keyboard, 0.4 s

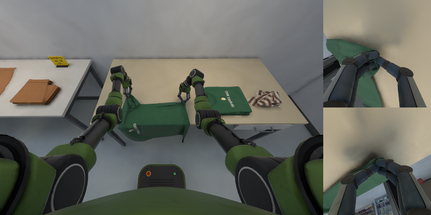R 177 755 538, 0 91 -40, 84 -21 -49, 0, tips 0 -5 141, 12 7 144, -12 7 144. L -273 747 595, 0 94 -34, 28 33 90, 0, tips 0 6 142, 12 -6 144, -12 -4 143. Base. Head 0 57. Camera 1605, 0 85 53, 100 0 0

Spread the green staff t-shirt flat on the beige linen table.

B 31 -6 0.0
